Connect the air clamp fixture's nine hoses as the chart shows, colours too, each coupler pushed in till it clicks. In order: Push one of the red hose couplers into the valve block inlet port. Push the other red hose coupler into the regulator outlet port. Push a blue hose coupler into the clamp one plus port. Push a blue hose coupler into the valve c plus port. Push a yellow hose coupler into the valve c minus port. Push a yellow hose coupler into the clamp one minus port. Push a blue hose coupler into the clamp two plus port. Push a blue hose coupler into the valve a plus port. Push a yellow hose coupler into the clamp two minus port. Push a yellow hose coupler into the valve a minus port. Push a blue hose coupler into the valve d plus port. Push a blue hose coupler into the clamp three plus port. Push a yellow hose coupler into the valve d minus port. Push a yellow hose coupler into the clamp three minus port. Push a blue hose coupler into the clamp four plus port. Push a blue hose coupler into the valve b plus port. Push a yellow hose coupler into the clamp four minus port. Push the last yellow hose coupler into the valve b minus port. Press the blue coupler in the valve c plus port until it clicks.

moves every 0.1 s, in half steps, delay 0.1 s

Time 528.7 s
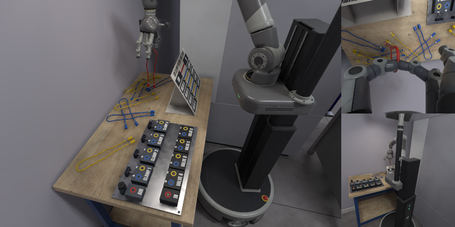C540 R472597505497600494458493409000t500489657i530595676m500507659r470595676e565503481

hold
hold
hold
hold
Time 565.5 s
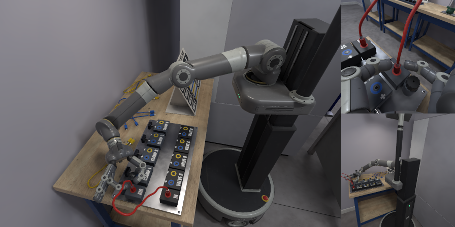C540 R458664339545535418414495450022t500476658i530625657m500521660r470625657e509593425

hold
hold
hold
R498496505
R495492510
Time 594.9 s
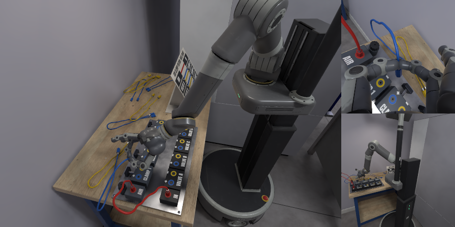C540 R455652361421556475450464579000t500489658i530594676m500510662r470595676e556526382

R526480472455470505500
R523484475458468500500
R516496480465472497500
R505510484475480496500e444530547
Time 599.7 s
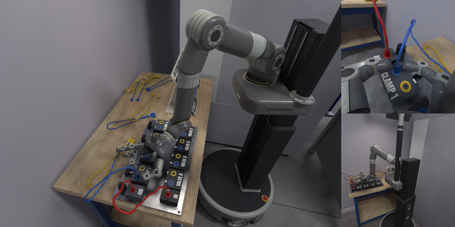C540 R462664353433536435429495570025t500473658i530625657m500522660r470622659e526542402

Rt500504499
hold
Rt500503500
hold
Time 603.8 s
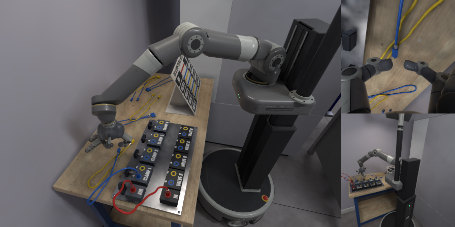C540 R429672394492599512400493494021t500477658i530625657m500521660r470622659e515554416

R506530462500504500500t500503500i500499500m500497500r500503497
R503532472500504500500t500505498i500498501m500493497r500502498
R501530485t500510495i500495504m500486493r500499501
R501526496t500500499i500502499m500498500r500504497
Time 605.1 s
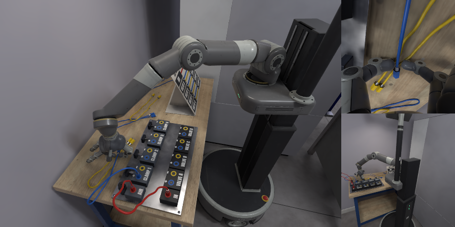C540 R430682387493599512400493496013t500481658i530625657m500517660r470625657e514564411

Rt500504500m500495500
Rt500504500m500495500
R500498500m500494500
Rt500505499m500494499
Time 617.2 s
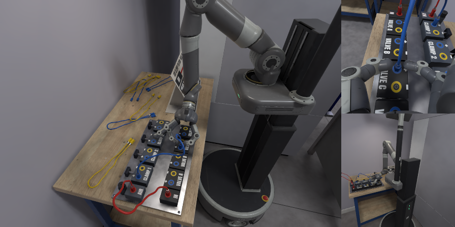C540 R508664390477557421403495524021t500476658i530622659m500521660r470625657e526526448

R505480520
R507472527
R502468531505502502500
R492470532512506504500
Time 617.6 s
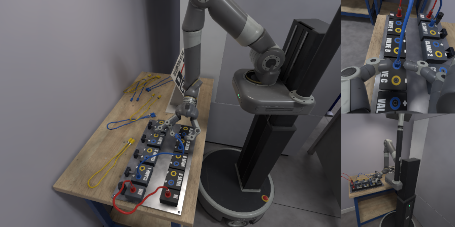C540 R509659395476558422403494525021t500477658i530622659m500521660r470625657e529522450

R473482526523510507500
R457494517535512509500
R443504511546514510500e552456423
R433508508549518508500e548464413
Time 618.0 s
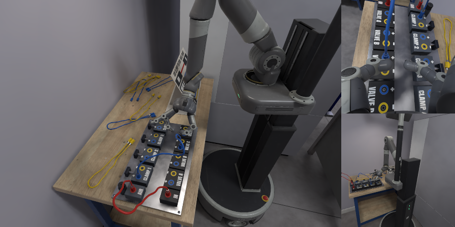C540 R502657400467571437406483530021t500477658i530622659m500521660r470625657e539511445

R427510508550520504500e542478414
R423512510549522500500
R417512510547522494500
R414514508543522489500
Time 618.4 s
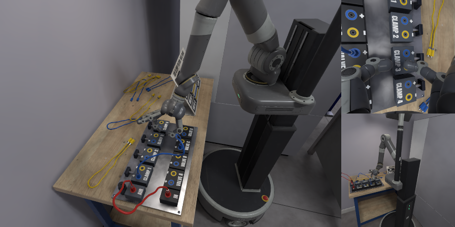C540 R485660403459587471411470535021t500476658i530622659m500521660r470625657e547507427

R419512509534520488500
R427510510525516487500
R434508512518514485500e455534522
R434510512514514485500e452540514
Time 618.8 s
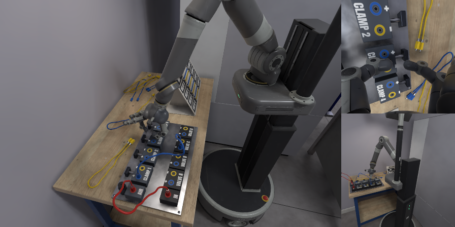C540 R468662407466594497413470540021t500476658i530622659m500521660r470625657e541512425

R427514510509512478500e441554527
R420518513505512473500
R423522516499510473500
R437528513497508478500
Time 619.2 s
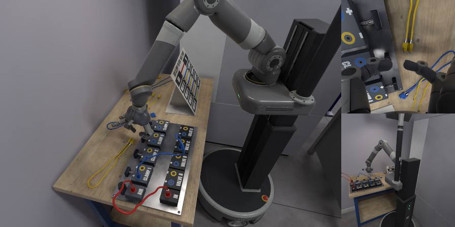C540 R452666409484599505413484547021t500476658i530622659m500521660r470625657e528524431

R459528510495504485500
R482524504498502494500
R494516502
hold
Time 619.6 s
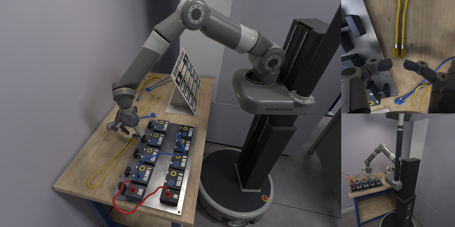C540 R445672411495600503413494550021t500476658i530622659m500521660r470625657e519537436

hold
hold
R492510488501506504500t500504500i500503498m500496500
R484520472504512505500t500505500m500495500
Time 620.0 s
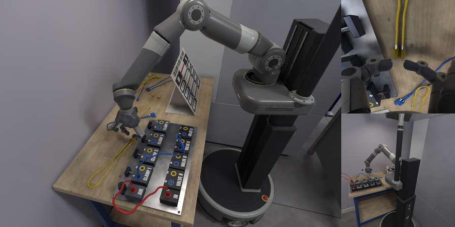C540 R445672411493600504414493550021t500477658i530622659m500521660r470625657e519538435

R481528464504514507500m500495500
R481530469504514507500t500499500m500499500
R490528482504510505500t500503498i500498502m500494497r500497503
R496526493t500502500i500501500m500499500r500500499
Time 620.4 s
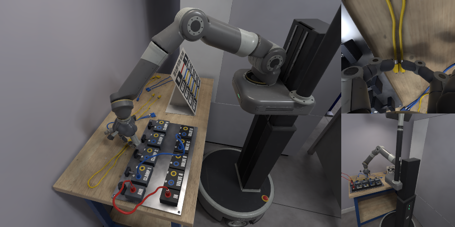C540 R440678404490599508420487559013t500480658i530624657m500516660r470625657e517544427

R499520498t500503499i500498502m500495498r500498502
R499512498t500506497i500495504m500490495r500496503
R497512499t500500501i500501499m500502501r500504496
R494512500r500504496
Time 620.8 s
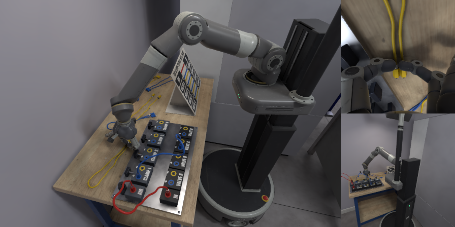C540 R440682404490599508420487559004t500483656i530621660m500511657r470621660e516547425

R496510499t500497503i500505496
Ri500504496r500501499
Rt500498501i500502498
hold
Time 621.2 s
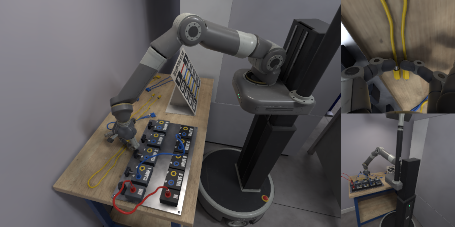C540 R439683405490599507420488559008t500483658i530623658m500514659r470625657e515548426

Rt500505500m500497501
Rm500496501
Rt500505500
R501504497t500505499m500495500
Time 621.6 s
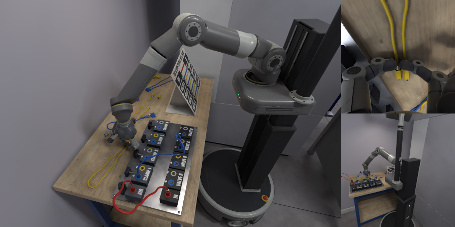C540 R439683405489599507420487559003t500486658i530624657m500512660r470624657e515548426

Rt500504500m500495500
Rt500504500m500495500
Rt500500499m500499499
Rt500507495i500497503m500488493r500497503
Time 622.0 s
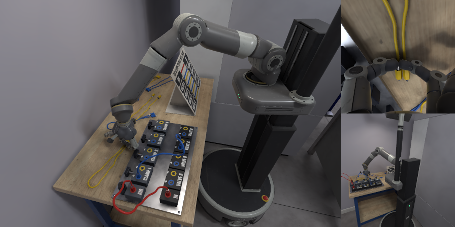C540 R439683404489599508420487559000t500488659i530624657m500511661r470624657e515548425

R502504499t500513491i500493506m500479486r500493506
R502504499t500518488m500472480r500493506
Ri500492506r500492506
Ri500492506r500492506
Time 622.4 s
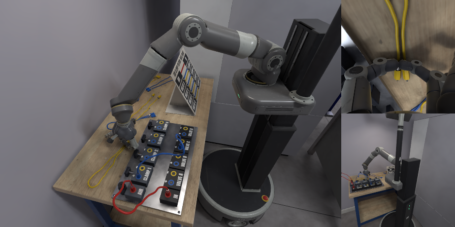C540 R439683405489599508420486559000t500489658i530618663m500510660r470618662e515548425

Ri500492506r500492506
Ri500492505r500492505
R502502499i500492505r500492505
R502496499i500493505r500492505
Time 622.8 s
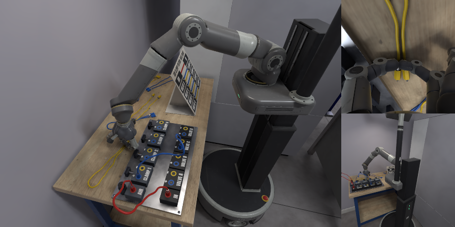C540 R439683405489599508420486559000t500489658i530610669m500510660r470610668e515548425

R502490499i500492504r500492505
R502482499t500516488i500496502m500474482r500492504
R502474499t500513491i500499500m500479487
R500466500i500497501
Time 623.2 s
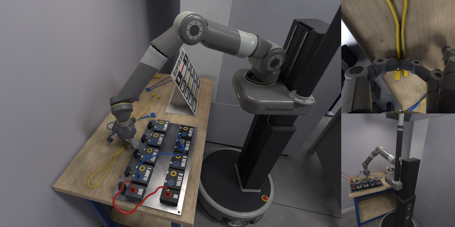C540 R439680404489599508420486559000t500489659i530601674m500510660r470599675e516547425

R500462500m500478486r500496501
R500468500t500514490m500478485
R500476500i500496502m500477485r500498501
R500488500m500477484
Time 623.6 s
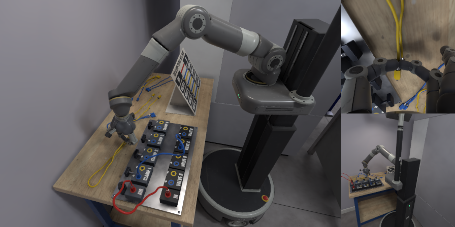C540 R439673404489599508420486559000t500489659i530598675m500510661r470594676e518542426

Rt500515490m500476484
Rt500515489i500499500
Rm500475483
R504496501501500502500t500516488m500475482
R518480498499496511500m500474482
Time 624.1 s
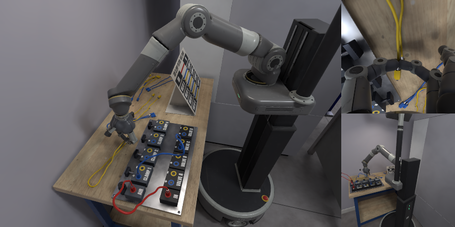C540 R439672404489599508420486559000t500489659i530594676m500510661r470594677e518541426

R535460496498490520500t500517488m500474481
R552442497495486527500t500518487m500472480
R563434497491482530500
R573436496487478530500
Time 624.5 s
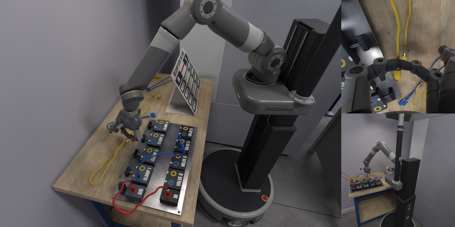C540 R446664404475597505419476554000t500489659i530594676m500510661r470594677e527526425

R583444497480476528500
R594464495470474523500
R600484495464472519500e536458568
R596496496462474513500e513480576
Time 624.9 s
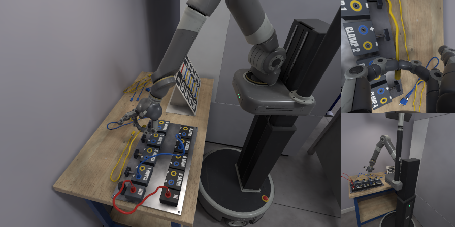C540 R464652402456588484417466544000t500489659i530595676m500509661r470594677e545508429

R593504493458476508500e492500587
R589504495454476503500e476516595
R583502497453476499500e466530598
R579498496453476497500e462542600
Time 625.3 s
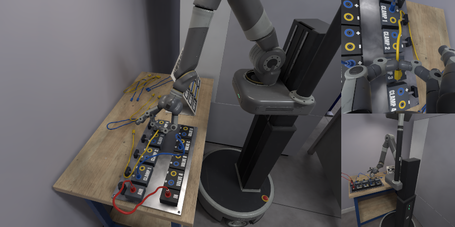C540 R485651400455575451412471537000t500489659i530595676m500509661r470594677e546506445

R575496495450478496500e460552598
R570494495451480494500
R564494495453482493500
R548502492462486494500
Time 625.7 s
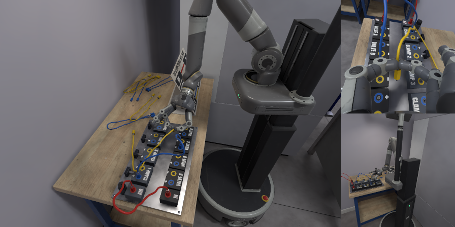C540 R502649398466553423406485531000t500489659i530595676m500509661r470594677e539515465

R530516490471490495500
R514528487482492498500
R502534487
R498528488
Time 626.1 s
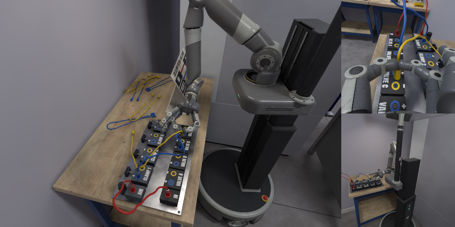C540 R510651396474536410403494525000t500489659i530595676m500509661r470594677e531529476

R497518492
R499510496
hold
hold
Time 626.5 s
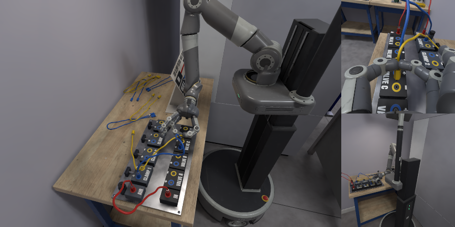C540 R510655394475536410403495525000t500489659i530595676m500509661r470594677e527534477

hold
R499506504
R501512508
R501516510
R501518508
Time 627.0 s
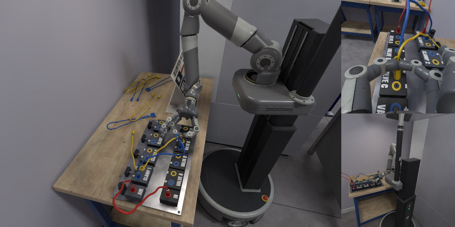C540 R510657394475536410403495525000t500489659i530595676m500509661r470594677e527535477

R501516504
R501510502
R500508500
R500508500
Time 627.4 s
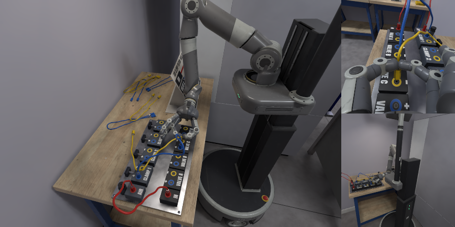C540 R510660396475536410403495525000t500489659i530595676m500509661r470594677e525539479

R500506500
R501504502
R501502510t500517488i500499500m500474482
R502500518t500515490i500499501m500478486r500499500
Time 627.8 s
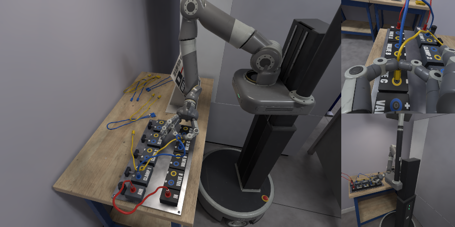C540 R510661396475536410403495525000t500489659i530595676m500509661r470594677e524540479

R504500524t500516488m500475483
R504504524t500518487m500473481
R501510516t500519486m500472479r500501500
R499514509i500500499
